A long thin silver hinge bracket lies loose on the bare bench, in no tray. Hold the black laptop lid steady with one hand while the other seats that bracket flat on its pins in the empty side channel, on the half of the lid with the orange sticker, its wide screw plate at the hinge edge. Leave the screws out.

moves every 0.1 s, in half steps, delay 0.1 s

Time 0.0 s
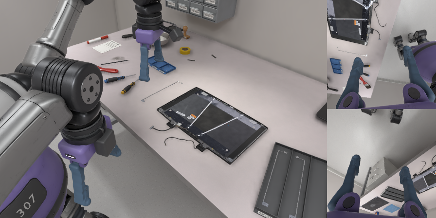C540 R468601314500600500534500594100e437559242 L491590396500600500466500406100e434544451

hold
R500496500 L500496500
R500486500e500486500 L500486500e500486500
R500474500e500472500 L500474500e500472500
R500462500e500462500 L500462500e500462500
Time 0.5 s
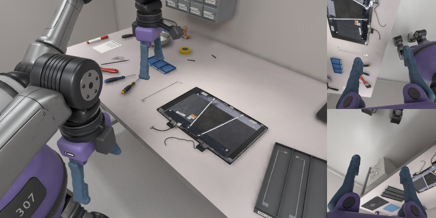C540 R468599314500600500534500594100e437557242 L491587396500600500466500406100e434543451

R500454500e500458502 L500454500e500458498
R500450500e500456502 L500450500e498456498
R500456500e500458500 L500456500e500458500
R500458500e500458500 L500458500e500458500
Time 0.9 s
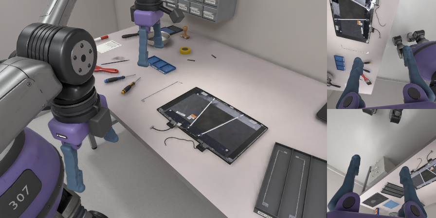C540 R468589314500600500534500594100e437548242 L491577396500600500466500406100e434534451

R500458500e500458500 L500458500e500458500
R500458500e500458500 L500458500e500458500
R500460500e500458500 L500460500e500460500
R500462500e500460500 L500462500e500460500
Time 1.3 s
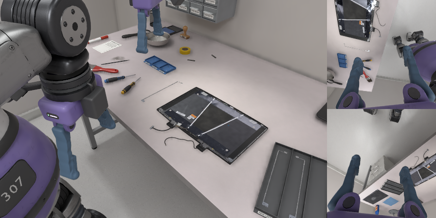C540 R468579314500600500534500594100e437539242 L491568396500600500466500406100e434524451

R500460500e500460500 L500462500e500460500
R500460500e500460500 L500460500e500460500
R500462500e500462500 L500462500e500462500
R500464500e500464500 L500462500e500462500
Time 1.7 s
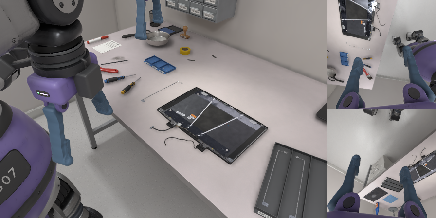C540 R468570314500600500534500594100e437530242 L491559396500600500466500406100e434515451

R500466500e500464498 L500466500e500462502
R500474500e502466498 L500474500e501466504
R500486500e502480498 L500486500e502480502
hold
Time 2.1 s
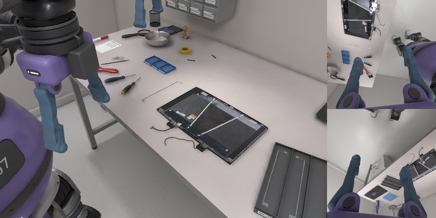C540 R468564314500600500534500594100e437522242 L491552396500600500466500406100e434507451

hold
hold
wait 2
L500500502
L505502509498496500500
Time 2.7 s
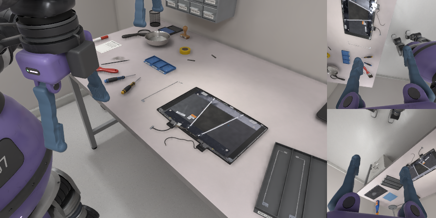C540 R468564314500600500534500594100e437521242 L491552396500600500466500406100e434507451

L512506520496492498500
L520510533494488497500
L527518544492482497500e491530523
L532526554490478497500e491538527
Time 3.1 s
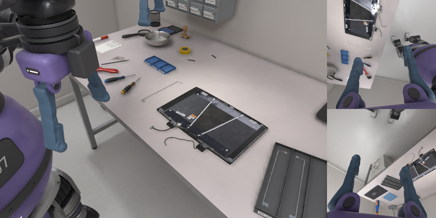C540 R468564314500600500534500594100e437521242 L494553400501600497471498404100e434510454

L535536561490476497500e492552533
L538548565488474497500e496562534
L540562565488472499500e498570532
L541576561490474501500e507576527
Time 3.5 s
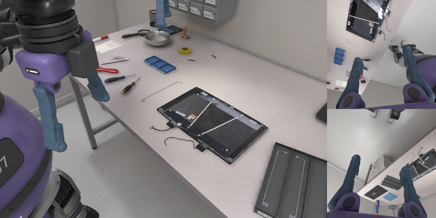C540 R468564314500600500534500594100e437521242 L501561413505599489489490401100e432521461

L540590551492476503500e513582522
L541602539493478505500e525586513
L541610525495480507500e534586504
L539612507499484508500e536582498
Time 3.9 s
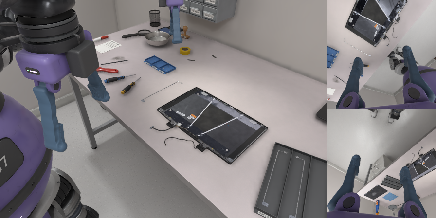C540 R468564314500600500534500594100e437521242 L510581425505598482508482402100e435540466

L539612491501490506500
Re500500500 L539608475503496506500e549570480
L537600464507498505500e552558474
L538586456512502503500e552550468
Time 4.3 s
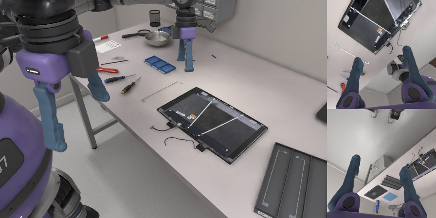C540 R468564314500600500534500594100e437521242 L519606424500598482517482403100e444557464

L534578454512504501500e553542464
L532562456512506499500e549530464
L527548459512506499500e543524465
L525538463512506498500e536518468
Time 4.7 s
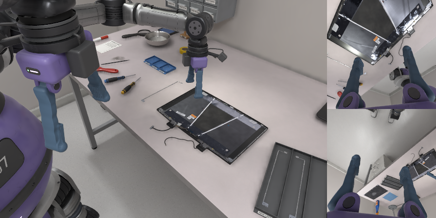C540 R468564314500600500534500594100e437521242 L527623414498599490515490402100e456566456

L522530468510506497500e532510472
L517520476508506497500e525502479
L510510483506504497500
L505504493
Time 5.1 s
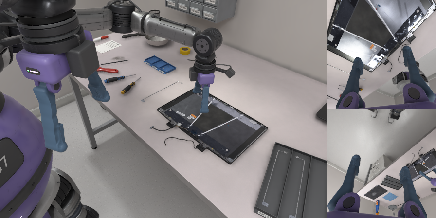C540 R468564314500600500534500594100e437521242 L532629407499600498510498401100e464569449

L502502496
hold
hold
L500508502500500500460
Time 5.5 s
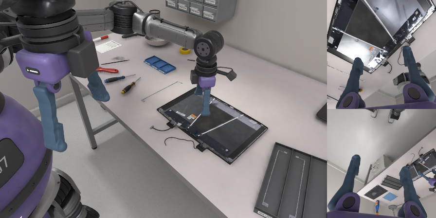C540 R468564314500600500534500594100e437521242 L533630405500600500509500400100e465569448

L500518502500500500460
L498534500500500500460
L498550500502500500460
L500564500502500500460
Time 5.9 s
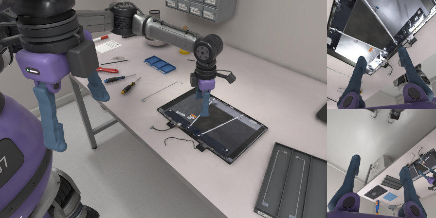C540 R468564314500600500534500594100e437521242 L532634406500600500510500400068e465570448

L500570500500500500460
L500562502500502498460
L500548502500502498475
L500534500
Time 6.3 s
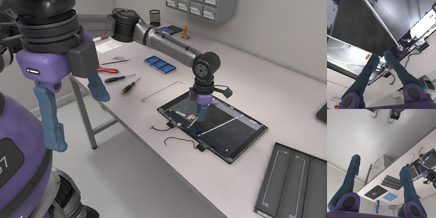C540 R468564314500600500534500594100e437521242 L532647406500600500509501400013e465575446

L500522500
L500514500
L500512500
L500512500
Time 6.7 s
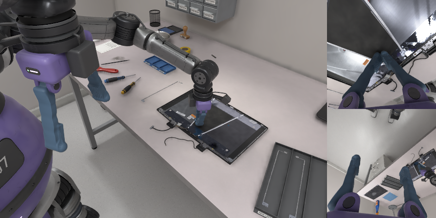C540 R468564314500600500534500594100e437521242 L532654406500600500509500400000e466577445

L500512500
L500512500
hold
hold
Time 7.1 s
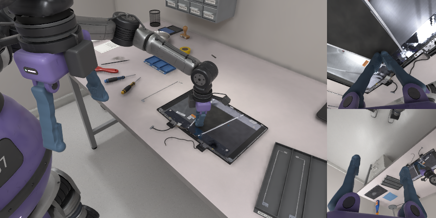C540 R468564314500600500534500594100e437521242 L532655406501600500509500400000e466578445

L499512496
L495512491
L490512483
L485512474e504496497
L480512467500500502500e505500495
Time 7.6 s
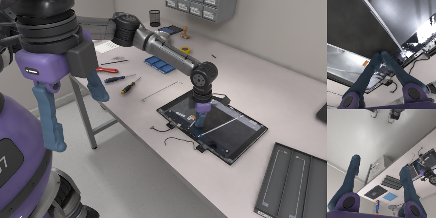C540 R468564314500600500534500594100e437521242 L532655404501600501509500400000e466578445

L478512465
L478512465
L478512465
L478512463
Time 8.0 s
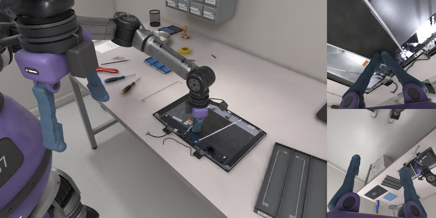C540 R468564314500600500534500594100e437521242 L528655398501600501509500400000e466578444

L478512465
L480512467
L483512472
L487512478
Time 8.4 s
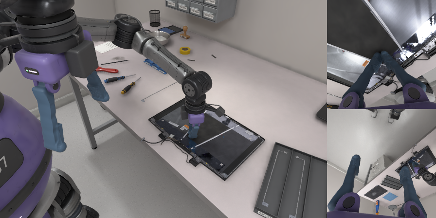C540 R468564314500600500534500594100e437521242 L525655390501600501509501400000e467579442

L490512487
L493506493
L494500497
L498492500
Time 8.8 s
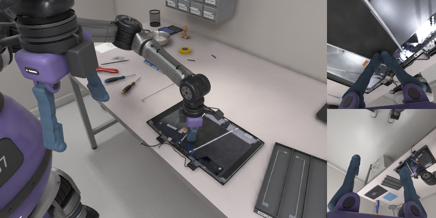C540 R468564314500600500534500594100e437521242 L523655387501600500509500400000e468580442

L498480500
L500464500
L497458506
L486466531
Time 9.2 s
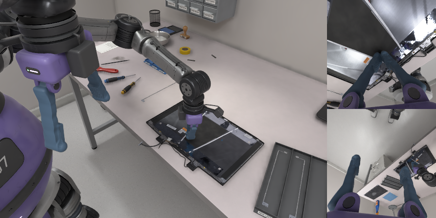C540 R468564314500600500534500594100e437521242 L522651387500600500509500400000e467578443

L473476555
L462488576
L459496586
L457498589
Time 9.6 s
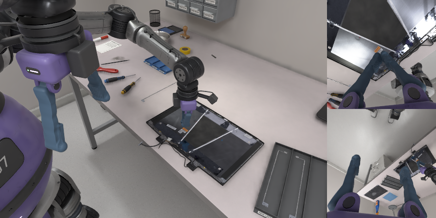C540 R468564314500600500534500594100e437521242 L517645398501600500509500400000e460572452

L457498589
L456498591
L456498591
L457498589
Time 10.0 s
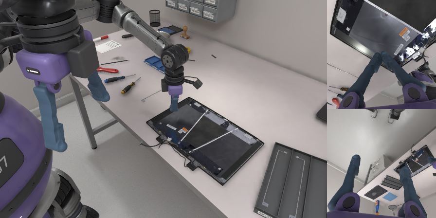C540 R468564314500600500534500594100e437521242 L508644418500600500509500400000e447561462

L457498589
L457498589
L457498589e452456512
L461498584e457462509
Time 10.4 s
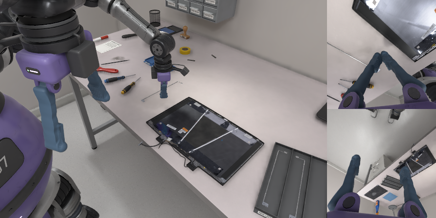C540 R468564314500600500534500594100e437521242 L498644438500600500509500400000e435549467

L467500574e465470506
L475512553
L486522529
L495526509
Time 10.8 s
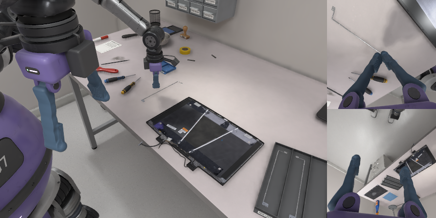C540 R468564314500600500534500594100e437521242 L490645454500600500509500400000e427542469

L500522502
hold
hold
L500500500
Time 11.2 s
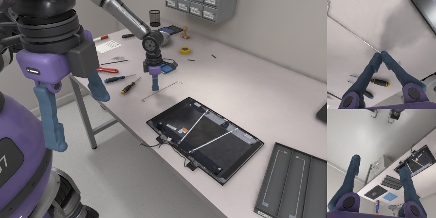C540 R468564314500600500534500594100e437521242 L490649455500600500509500400000e429543468

hold
L500502500
L500506500
L500514500
L500520500
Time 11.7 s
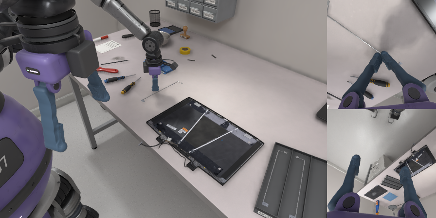C540 R468564314500600500534500594100e437521242 L490650455500600500509500400000e429544468

L500524500
L500522500
L500516498
L499510496
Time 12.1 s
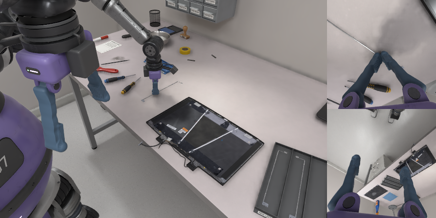C540 R468564314500600500534500594100e437521242 L490655455500600500509500400000e431546468

L493510493
L482510484
L469510474
L462510467
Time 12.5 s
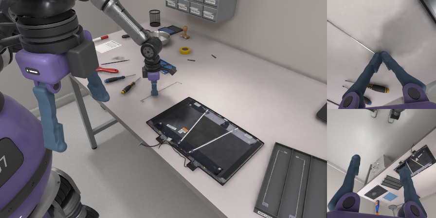C540 R468564314500600500534500594100e437521242 L488655453501600501509501400000e431545468

L458510465
L458510465
L456510464
L456510464
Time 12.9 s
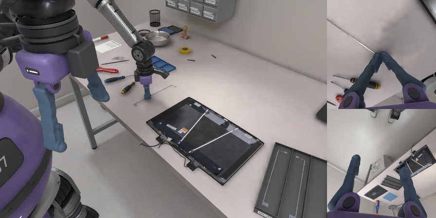C540 R468564314500600500534500594100e437521242 L480655446501600501509501400000e429543468

L458510465
L456510462
L456510464
L456510464
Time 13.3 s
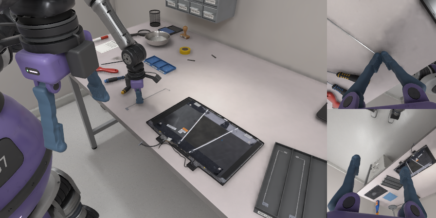C540 R468564314500600500534500594100e437521242 L472655439501600501509501400000e427540468

L456510464
L456510464
L456512462
L456510462
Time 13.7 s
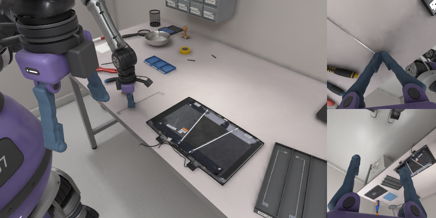C540 R468564314500600500534500594100e437521242 L464655433501600501509501400000e426539468

L454510462
L458512467
L462512469
L467510474e502512502
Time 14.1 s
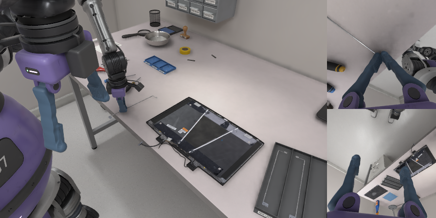C540 R468564314500600500534500594100e437521242 L457655426501600502509501400000e426539468

L478510481e500510504
L485506488
L493498495498500504514
L496490498
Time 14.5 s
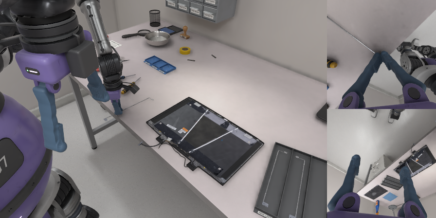C540 R468564314500600500534500594100e437521242 L453655423501600501509501400000e426540468

L498482498
L496482498500494500500
L494490497500486500500
L491496495500478500500
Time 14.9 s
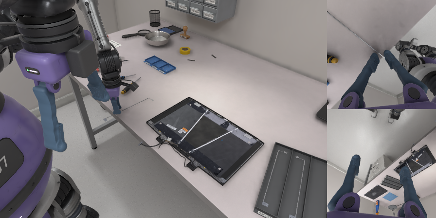C540 R468564314500600500534500594100e437521242 L452651422500600501512501401014e424537468

L489500493500474500500
L487502490500470500500
L485502490500468500500
L485502490500468500500
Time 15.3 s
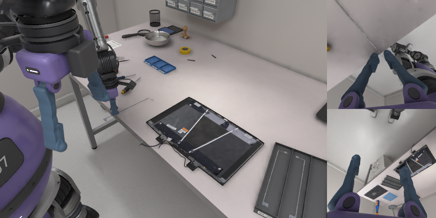C540 R468564314500600500534500594100e437521242 L450651421500600501533501406014e424538468

L485502492500468500500
L485502492500468500500
L485502492500470500500
L489502493500476500500
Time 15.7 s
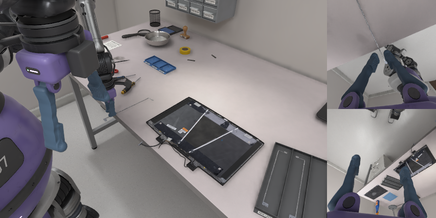C540 R468564314500600500534500594100e437521242 L446652419500600501555501416014e423539469

L493502493500482500500
L495502495500488500500
L496500498500492500500
hold
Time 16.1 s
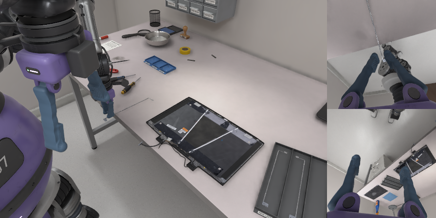C540 R468564314500600500534500594100e437521242 L445652418500600501565501424014e423539469

hold
hold
L500504502500502500500
L500508502500504500500
L502510502500506500500
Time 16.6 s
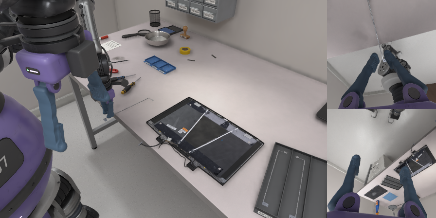C540 R468564314500600500534500594100e437521242 L445652418500600501565501424014e423540469

L501512504500506500500
L502512502
L500512500
L500512500
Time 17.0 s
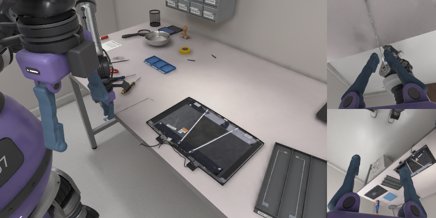C540 R468564314500600500534500594100e437521242 L445655418500600501562501422014e425541469

L500510500
L500506500
hold
hold
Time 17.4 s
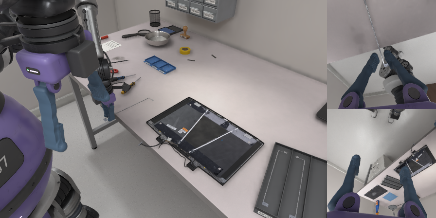C540 R468564314500600500534500594100e437521242 L445657418500600501563501422014e426543469

L500500500500500500486
hold
hold
hold
hold
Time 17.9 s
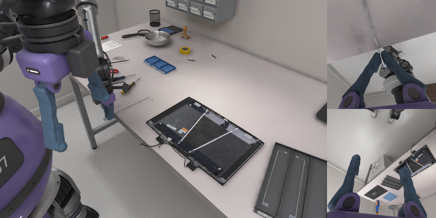C540 R468564314500600500534500594100e437521242 L445657418500600501563501422001e426543469

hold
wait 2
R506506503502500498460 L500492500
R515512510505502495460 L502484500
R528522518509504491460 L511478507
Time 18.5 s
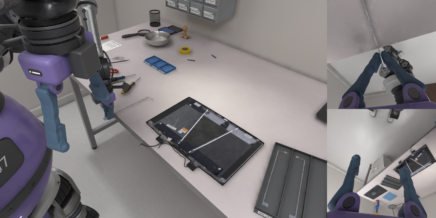C540 R469565315501600501534499594096e437522242 L445656418500600501562501422001e426542469

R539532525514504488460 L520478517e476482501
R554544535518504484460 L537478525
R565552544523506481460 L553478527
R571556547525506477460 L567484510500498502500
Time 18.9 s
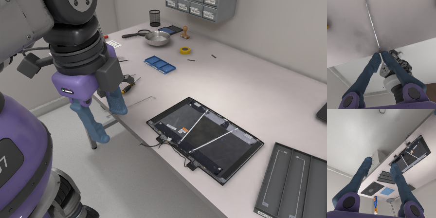C540 R477571320510599510536487592048e440527242 L450651421500600501563501422003e422538469

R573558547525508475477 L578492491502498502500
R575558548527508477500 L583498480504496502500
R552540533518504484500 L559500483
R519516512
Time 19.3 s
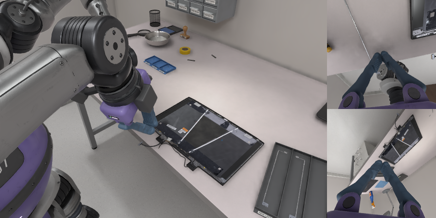C540 R495585332527592529537462585000e443537244 L468649420498600502564503423000e428544469

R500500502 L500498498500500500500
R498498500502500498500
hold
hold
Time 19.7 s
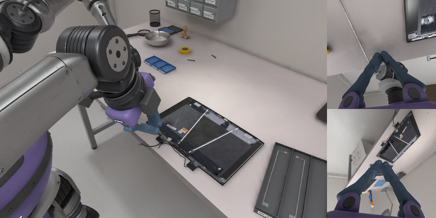C540 R496586332530591530536460584000e444539244 L469649420498600502564503424000e429546468

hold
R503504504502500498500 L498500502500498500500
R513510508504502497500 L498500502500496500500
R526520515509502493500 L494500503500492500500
